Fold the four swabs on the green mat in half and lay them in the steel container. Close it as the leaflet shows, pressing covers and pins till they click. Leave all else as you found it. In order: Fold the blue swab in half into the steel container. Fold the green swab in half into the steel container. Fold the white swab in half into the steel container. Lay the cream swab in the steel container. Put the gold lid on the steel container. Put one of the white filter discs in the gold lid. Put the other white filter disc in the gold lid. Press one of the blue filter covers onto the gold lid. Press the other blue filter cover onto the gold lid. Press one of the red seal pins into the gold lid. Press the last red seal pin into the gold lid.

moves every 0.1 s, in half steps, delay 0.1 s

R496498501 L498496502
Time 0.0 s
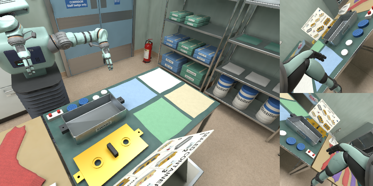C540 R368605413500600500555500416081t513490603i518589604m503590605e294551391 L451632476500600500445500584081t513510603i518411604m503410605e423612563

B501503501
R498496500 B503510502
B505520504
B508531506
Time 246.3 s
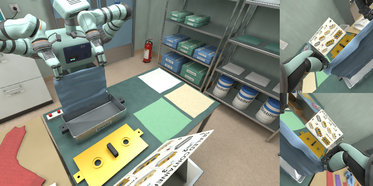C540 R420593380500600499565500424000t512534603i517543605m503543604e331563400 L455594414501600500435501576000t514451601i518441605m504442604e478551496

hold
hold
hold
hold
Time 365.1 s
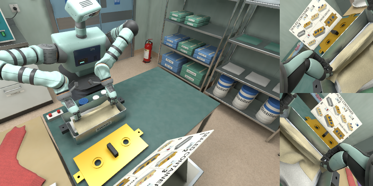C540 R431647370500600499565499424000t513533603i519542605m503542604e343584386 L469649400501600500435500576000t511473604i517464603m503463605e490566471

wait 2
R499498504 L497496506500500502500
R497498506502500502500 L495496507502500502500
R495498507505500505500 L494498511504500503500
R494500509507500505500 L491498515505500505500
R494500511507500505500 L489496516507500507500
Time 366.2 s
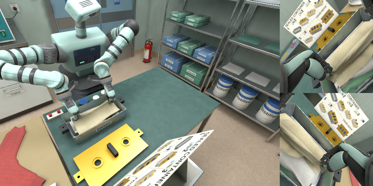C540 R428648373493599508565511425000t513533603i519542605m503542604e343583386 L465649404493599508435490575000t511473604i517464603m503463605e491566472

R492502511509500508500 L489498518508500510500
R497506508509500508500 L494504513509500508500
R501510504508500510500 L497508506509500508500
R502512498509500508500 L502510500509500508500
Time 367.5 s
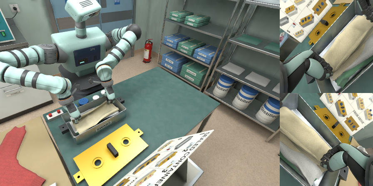C540 R427653374482596521563527427000t513533603i519543605m503542604e348584384 L463653407481596521438472573000t511473604i517464603m503463605e494571471

R502492502t500493500i499510500m500513501 L501492504t502502499i501485502m500485501
R502492502498500500500t500484501i499519500m500520501 L499492504t502510500i501477502m499476501
R500492502496500497500t500481502i499519500m500518501 L499492504498500498500t502513501i500475501m500481500
R500492502t500486501 L500492502496500497500m501485500
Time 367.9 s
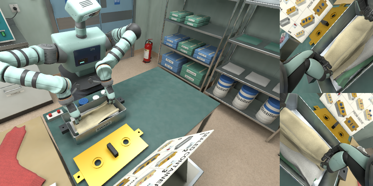C540 R427653373482596520563527427009t513529603i518550605m503552605e348584384 L463653407482596520437473573008t512473603i518453605m503452605e494570472

R502492502498500498500t500494500i500505500 L500492502i499492500m501494500
R502492502 L500492502498500500500t500502500i500498500
R502492502498500500500 L499494504498500498500
L501494504
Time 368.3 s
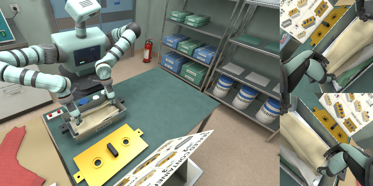C540 R428652373484597519563525427034t513516604i518563605m503563605e347584384 L463652407484597519437475573034t513484604i518437605m503438605e493569472

R500496502
hold
L500498502
hold
hold
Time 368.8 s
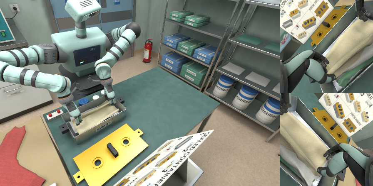C540 R428651373484597518563524426034t513516604i518563605m503563605e347584384 L463651407485597518437476574034t513484604i518437605m503438605e493569472

hold
R499490504498500498500 L499490504498500500500
R499484504496500497500 L499484504496500497500
R499478504495500495500 L499478504495500495500
R499472504493500495500 L499474504493500495500
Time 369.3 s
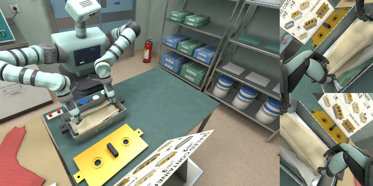C540 R428649373486598517564522426034t513516604i518563605m503563605e346583385 L463649407486598517436478574034t513484604i518437605m503438605e493568472

R499464504491500492500 L500466502491500492500
R499460504489500492500 L502460502489500492500
R499458506489500492500 L501458504489500492500
R497460506491500492500e486486510 L499460504489500492500
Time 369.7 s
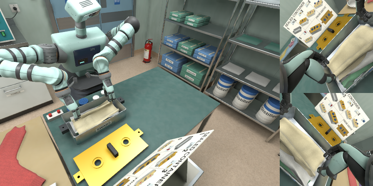C540 R428642373491599509565513425034t513516604i518563605m503563605e343581386 L463642406491599509435487575034t513484604i518437605m503438605e491562475

R497464506491500492500 L499464504491500492500
R499470504493500493500 L500470502493500493500
R499478504495500495500 L500478502495500495500
R500484502496500497500 L500484502496500497500
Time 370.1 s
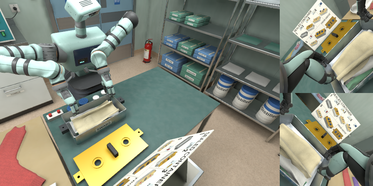C540 R427635374497600504565505424034t513516604i518563605m503563605e339579389 L464635406497600503435496576034t513484604i518437605m503438605e489557478

R502490502 L502490502
hold
hold
hold
B501496500
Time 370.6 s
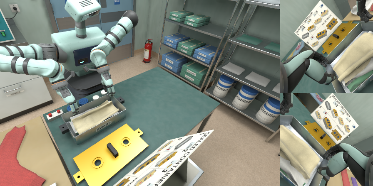C540 R428634373498600502565503424034t513516604i518563605m503563605e339579389 L464634406498600502435497576034t513484604i518437605m503438605e489556478

B502486500
B504471501
B506458502
B507450502
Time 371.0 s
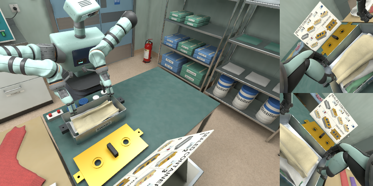C540 R425633370497600502565503424034t513516604i518563605m503563605e335579384 L461634403497600502435497576034t513484604i518437605m503438605e484556474

B507445502
B507445502
B507451502
B506461501
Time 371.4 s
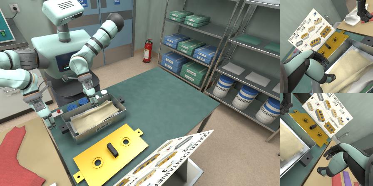C540 R408634350498600503566503425034t513516604i518563605m503563605e319579366 L444634384498600503434497575034t513484604i518437605m503438605e469556457

L507496509 B504474501
B501489501
hold
hold
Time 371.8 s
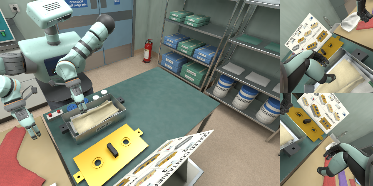C540 R400635341498600503566504425034t513516604i518563605m503563605e312579356 L436634374498600503434497575034t513484604i518437605m503438605e461556448

hold
hold
hold
hold
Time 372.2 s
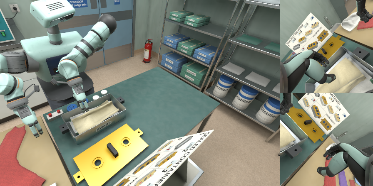C540 R401634343498600502566503425034t513516604i518563605m503563605e312579357 L437634376498600502434497575034t513484604i518437605m503438605e461556448

hold
hold
L504496501500504498500t500505500i500495500m500494500
L507498493500510498500t500508500i500492500m500491500
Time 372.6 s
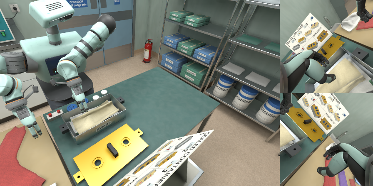C540 R401634342498600502566503425034t513516604i518563605m503563605e312579357 L437634376498600502434497575034t513484604i518437605m503438605e461556448

L512500488501514496500m500492500
L519498487501518494500
L523496484499524494500
L526498480499530492500
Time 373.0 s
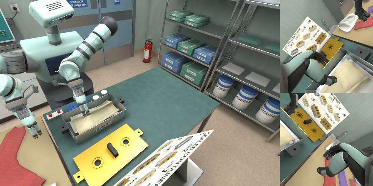C540 R401634342498600503566503425034t513516604i518563605m503563605e312579357 L439634373501600503442498582049t513491604i518430605m503430606e464558448

L526498478501530492500
L526498476501530492500
L526500476499530492500
L528500477499530492500
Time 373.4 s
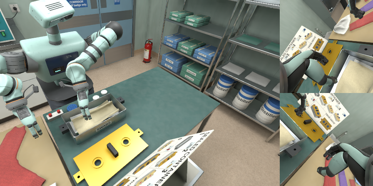C540 R401634342498600502566503425034t513516604i518563605m503563605e312579357 L445634367508600503462500593050t513492604i518429605m503429606e470564448

L528498479501530492500
L526498478502530490500
L526500478500532490500
L526502480499532492500
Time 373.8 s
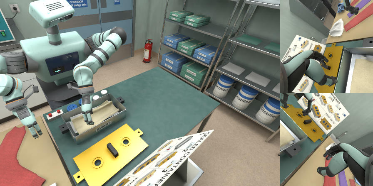C540 R401634342498600502566503425034t513516604i518563605m503563605e312579357 L452635361515599502485501599050t513492604i518429605m503429606e475570448

L526504480499530492500
L526506480499530492500
L525510482497530491500
L525512484495530493500
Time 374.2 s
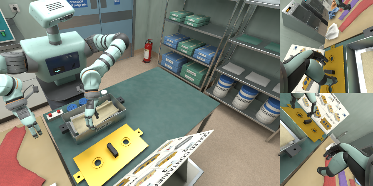C540 R401634342498600502566503425034t513516604i518563605m503563605e312579357 L458636356522598498509500600050t513492604i518429605m503429606e479577447

L525512484495530493500
L525514484495530491500
L523516484495530491500
L523516484495530493500
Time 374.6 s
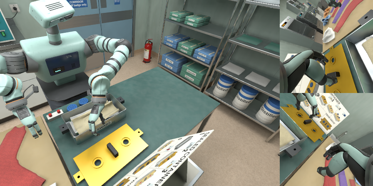C540 R401634342498600502566503425034t513516604i518563605m503563605e312579357 L464640351526596489532502595050t513492604i518429605m503429606e482586447

L525516486495532491500
L525516486495532491500
L523516484495530491500
L523516484495530491500
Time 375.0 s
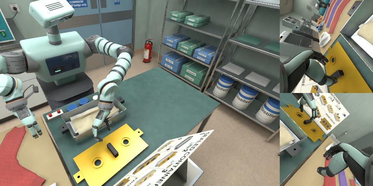C540 R401634342498600502566503425034t513516604i518563605m503563605e312579357 L469644346528594480554502584050t513492604i518429605m503429606e483596446

L520514487495526493500
L517512493497522493500
L513506494497516495500
L507502497498510498500
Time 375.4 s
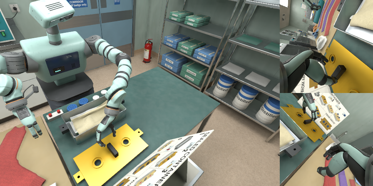C540 R401634342498600502566503425034t513516604i518563605m503563605e312579357 L474648342528592472570501572050t513492604i518429605m503429606e481604443

L504500501498506498500
hold
hold
hold
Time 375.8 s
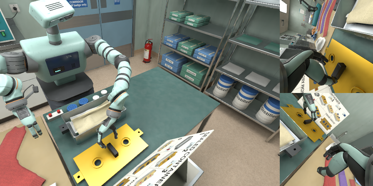C540 R401634342498600502566503425034t513516604i518563605m503563605e312579357 L475649341527591470574501568050t513492604i518429605m503429606e480606442

hold
hold
L497496504
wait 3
L501500504t500494500i500506500m500505500
L502504502
